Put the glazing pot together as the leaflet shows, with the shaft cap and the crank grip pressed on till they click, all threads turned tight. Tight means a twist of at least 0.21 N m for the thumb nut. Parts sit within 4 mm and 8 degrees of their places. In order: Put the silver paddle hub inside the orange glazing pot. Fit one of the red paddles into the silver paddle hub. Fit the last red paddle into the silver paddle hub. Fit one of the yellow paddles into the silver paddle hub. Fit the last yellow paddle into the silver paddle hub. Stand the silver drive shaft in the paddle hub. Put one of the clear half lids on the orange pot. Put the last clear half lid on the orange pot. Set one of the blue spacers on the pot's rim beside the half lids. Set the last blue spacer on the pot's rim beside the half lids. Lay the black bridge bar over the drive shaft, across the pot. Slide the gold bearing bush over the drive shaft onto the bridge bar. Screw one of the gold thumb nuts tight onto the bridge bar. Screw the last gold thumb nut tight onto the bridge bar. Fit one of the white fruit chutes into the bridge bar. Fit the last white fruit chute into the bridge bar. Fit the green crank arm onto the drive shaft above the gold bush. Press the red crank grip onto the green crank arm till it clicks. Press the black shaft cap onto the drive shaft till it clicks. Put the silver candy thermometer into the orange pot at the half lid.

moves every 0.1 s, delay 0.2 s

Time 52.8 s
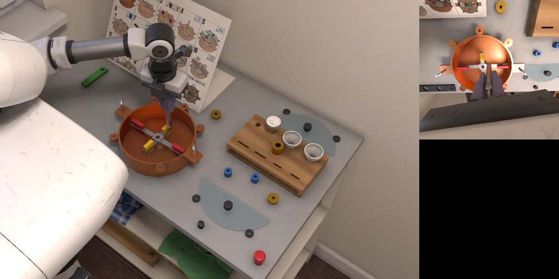C553 R470745461501600501587500450014e382696444

R492517499500505500500
R498509500
R500503500
R500500500500500500500
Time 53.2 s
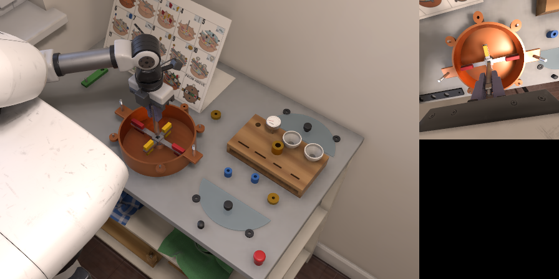C553 R465751460500600500581500441014e377700440

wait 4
R500500500
R501502500500499500500
R501504500
R500506500
R500509500
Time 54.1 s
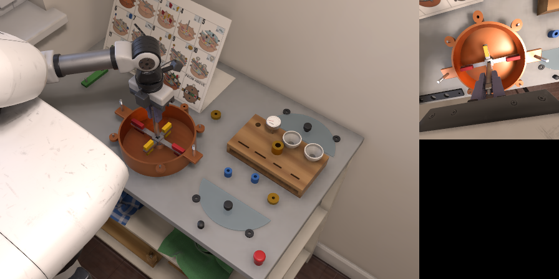C553 R465752460500600500581500442014e377701441

R500510500
R500510500
R500508500
R500505500
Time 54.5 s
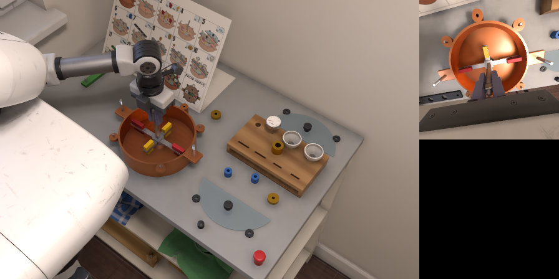C553 R465756460500600500581500442014e377702440

hold
hold
R500501500500500500512
hold
hold
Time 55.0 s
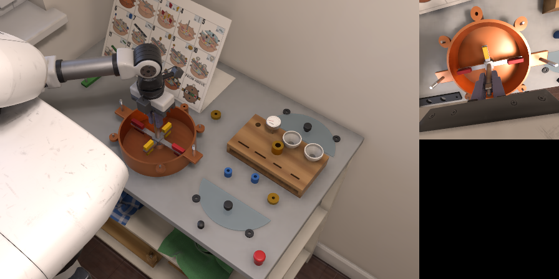C553 R465758460500600500581500442014e377703440

hold
hold
hold
hold
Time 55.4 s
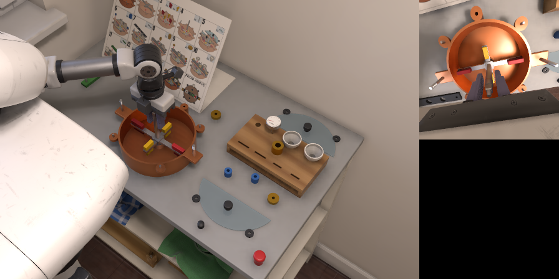C553 R465758460500600500581500442026e377703440

hold
R500490500
R500479500
R500464500
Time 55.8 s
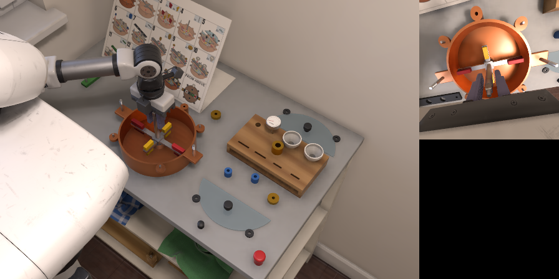C553 R465757460500600500581500442026e377702440

R502456501
R513460504
R526473508500500500513
R541490513
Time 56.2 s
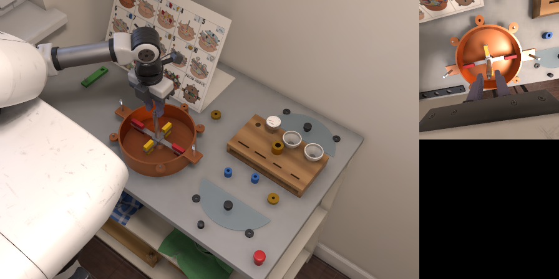C553 R467741461500600501581500442026e379694442

R550502516
R554510516500501500500
R554513516
R554514516
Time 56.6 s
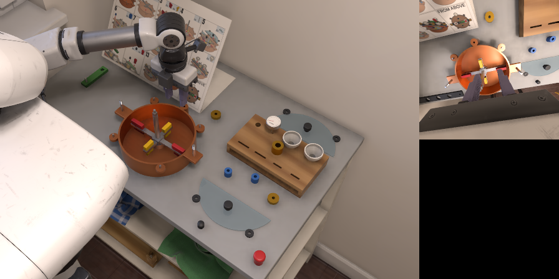C553 R485740466500600500581500441039e397692452

R554514515
R554514513e552509513
R555514511500501500500
R555514509
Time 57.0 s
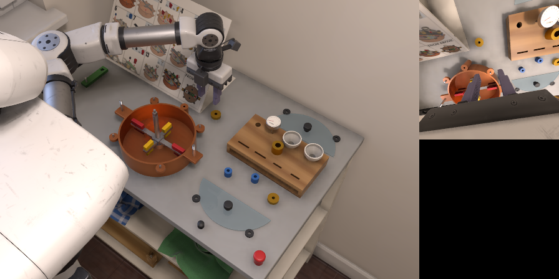C553 R507745472500600500581500441039e418694459

R555514507
R555514505
R556514503
R556514501
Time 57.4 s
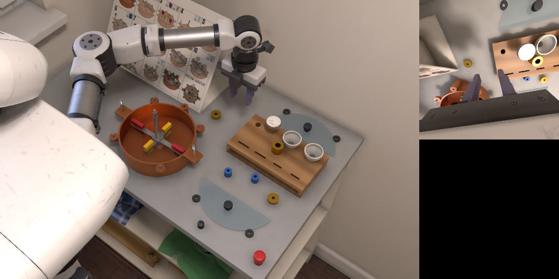C553 R529750475500600499580500440039e441696461

R556515499501501499500
R555516498
R554518498
R551520498
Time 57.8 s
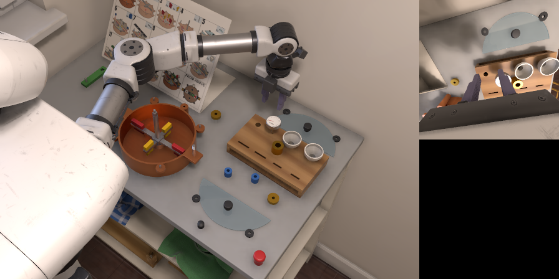C553 R551756475500600500580500440039e464699456

R545522498
R536526499
R527528500501501500500
R516525500
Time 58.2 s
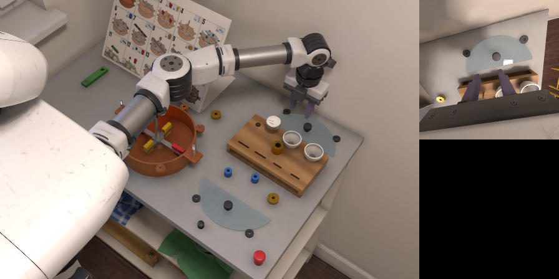C553 R570764474500600499580500440039e484703446

R508518500
R502510501
hold
hold
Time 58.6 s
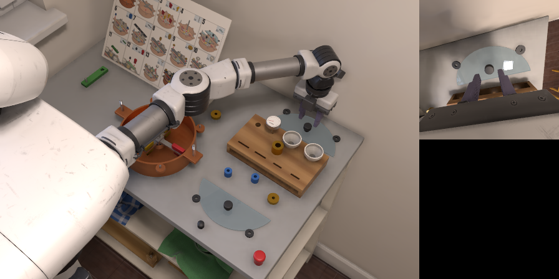C553 R574772474500600500579500439039e491707441

hold
hold
R501505500
R501511500500499500500
R501517500
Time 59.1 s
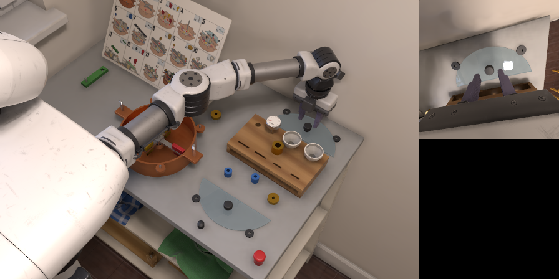C553 R574773474500600500579500439039e491707441

R500518501
R500516500
R500512500
hold
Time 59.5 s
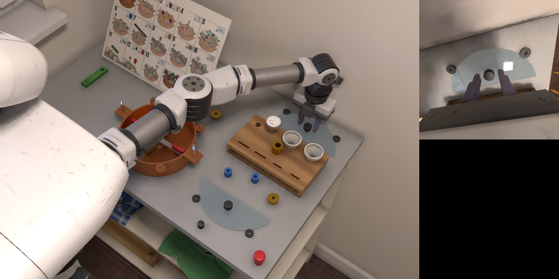C553 R574780474500600500580500440039e492710440

hold
hold
R500500500500500500461
hold
hold
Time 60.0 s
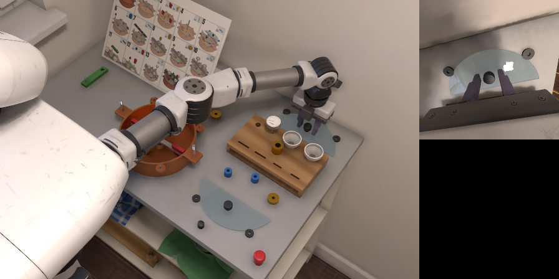C553 R575781474500600500580500440039e492711440

hold
hold
hold
hold
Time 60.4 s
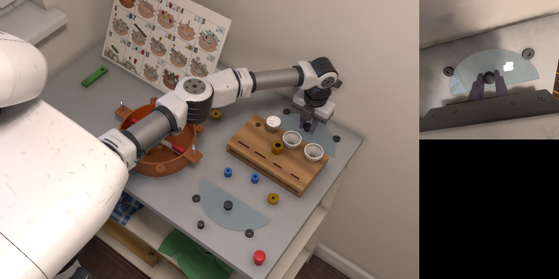C553 R575781474500600500580500440022e492711440

hold
R500489500
R500477500
R498459500
R494450500
R482447500
R468454499
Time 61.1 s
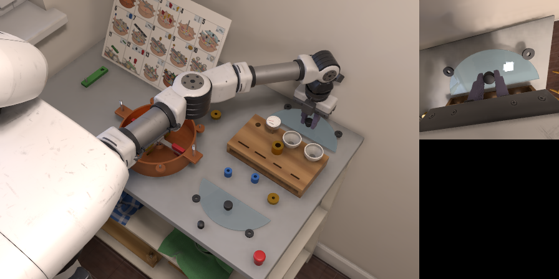C553 R574767474500600501580500440022e489704443

R454465500
R447476499499500500500
R442485499e438496525
R441490499
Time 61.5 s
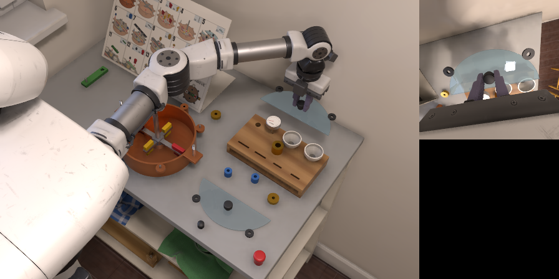C553 R560753474500600501580500440022e470696454

R440495499
R440498499
R439501499
R439503499
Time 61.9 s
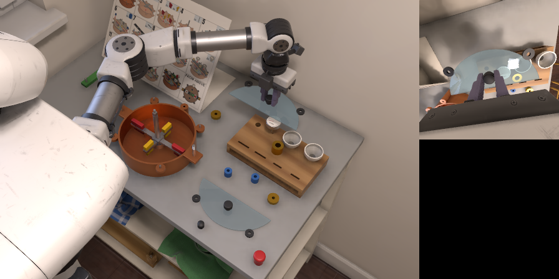C553 R537749473501600501580500440022e445696460

R440504499
R440504499
R440504499
R440504499
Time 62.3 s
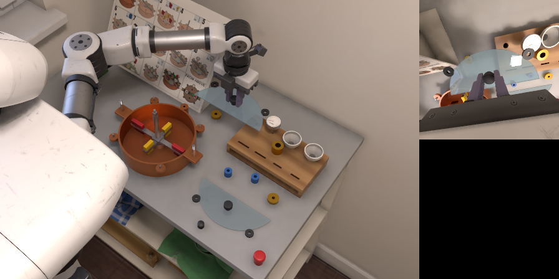C553 R513750473500600501580500440022e421696460

R440505499
R442507500e447508480
R449512500
R460516500
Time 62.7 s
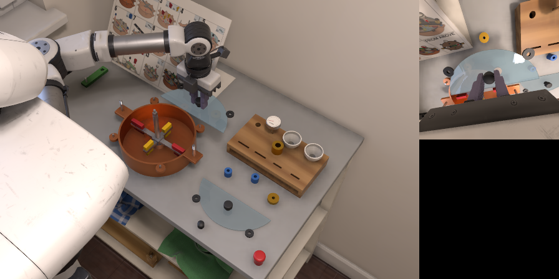C553 R489752472500600501580500440022e398698453

R475518499
R488516499
R497510500
hold
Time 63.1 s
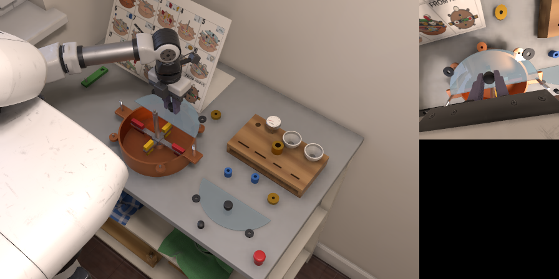C553 R474758472500600500580500440022e387702448

hold
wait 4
R500502500
R500504500
R500506500
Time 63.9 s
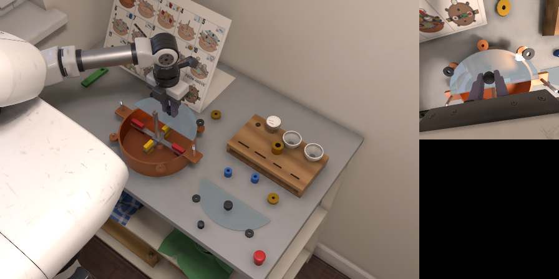C553 R474760472500600500580500440022e387702448

R500508500
R500510500
R500510500
R500506500
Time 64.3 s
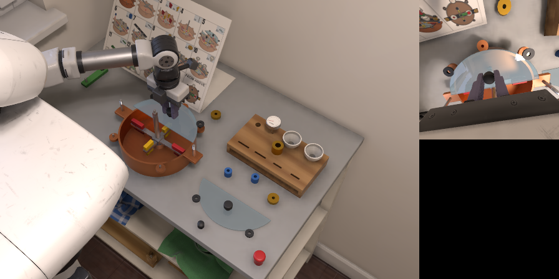C553 R474763472500600500580500440022e388704448

hold
hold
R500500500500500500514
hold
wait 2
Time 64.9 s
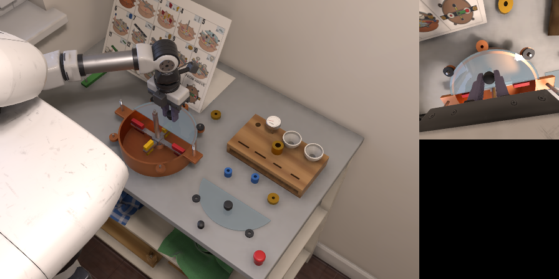C553 R474765472500600500580500440022e388704448

hold
hold
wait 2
R500490500
R501480498
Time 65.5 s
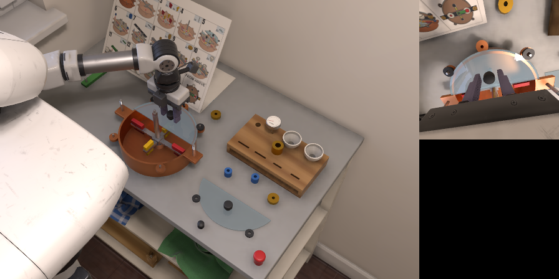C553 R474765472500600500580500440036e388704448

R511474489
R523478478500500500503
R535488468e527497515
R540499461
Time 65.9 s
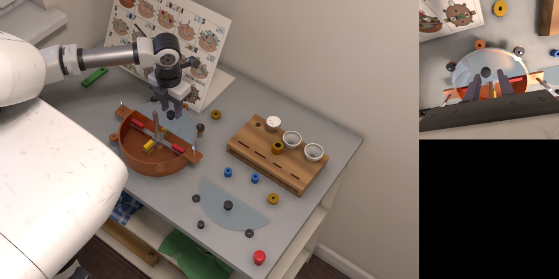C553 R478756468500600500580500440036e390700449

R542507457
R540509455
R536510453
R533510450
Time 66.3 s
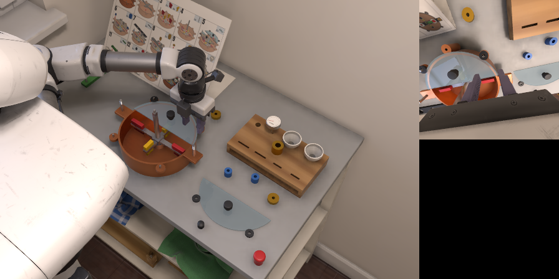C553 R495757452500600500580500440039e405700456

R528510447
R524511445e542510507
R520512445499499500500
R518513445
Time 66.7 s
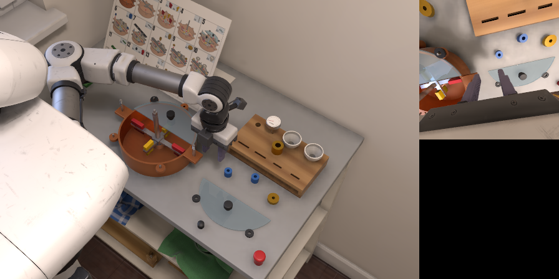C553 R506762431500600501580501440039e422702460

R515516451
R512520461
R507519476
R503516488
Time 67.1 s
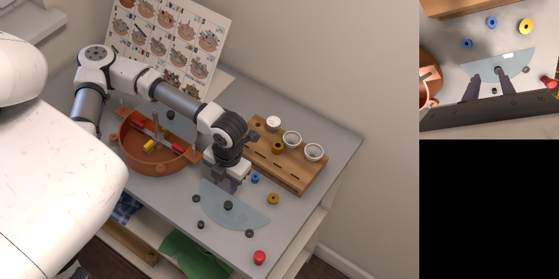C553 R513769410500600500580500440039e438707461

R501510496
hold
hold
hold
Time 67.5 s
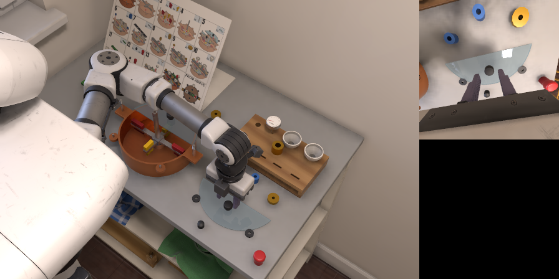C553 R514773408500600500580500441039e441709460

hold
R500505500
R500510500
R500516500
R501518500
R500516500
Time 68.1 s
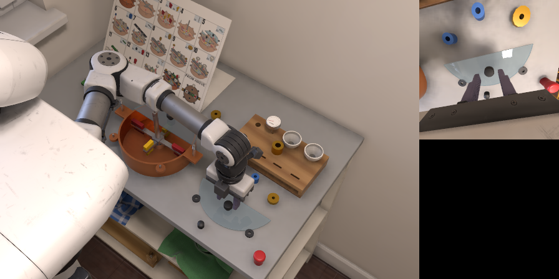C553 R514776408500600500580500441039e441711460

R500511500
hold
hold
R500500500
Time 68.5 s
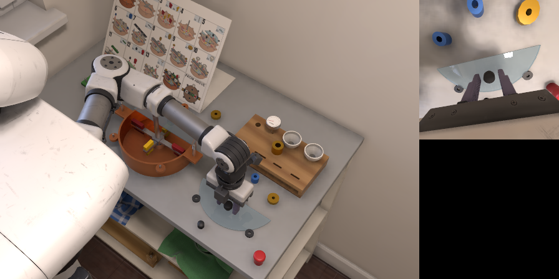C553 R514781408500600500580500440039e441713460

R500500500500500500461
hold
hold
hold
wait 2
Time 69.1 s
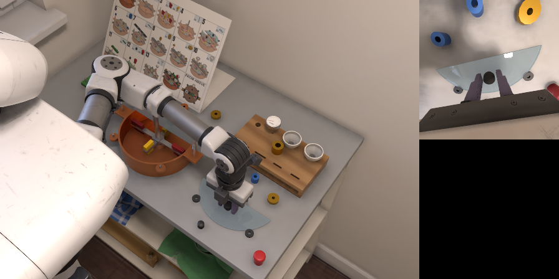C553 R514781408500600500580500440023e441713460

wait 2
R500490500e500498500
R500478500e499494501
R499462501
R497451502
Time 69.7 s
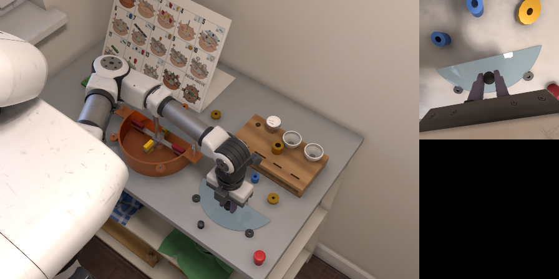C553 R514779408500600500580500440022e441712460

R490446507
R482449512
R472457520500500500500
R464465525e449489497
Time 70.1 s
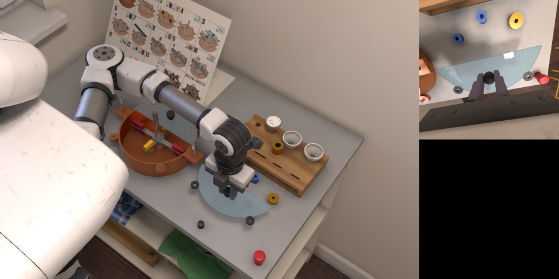C553 R510757410500600500580500440022e436701461

R458474529
R456480531
R454487533
R454491533
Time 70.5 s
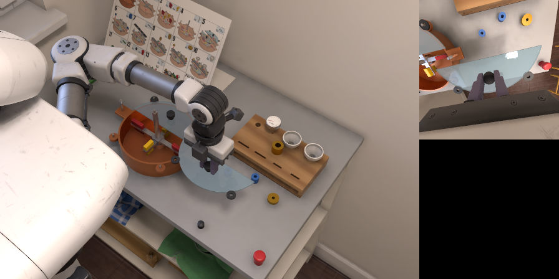C553 R494745421500600500580500440022e413698458

R453495533e435489471
R453498533501501500500e438488466
R454503533
R457509531
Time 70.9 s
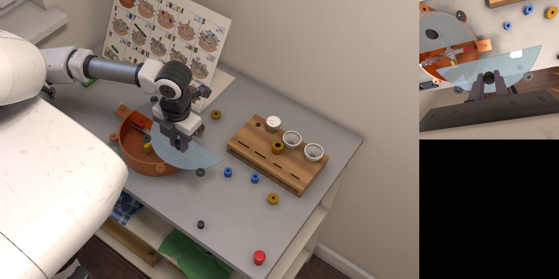C553 R478743433500600500580500440022e387695447

R463516526
R470521521
R479527515
R485531511
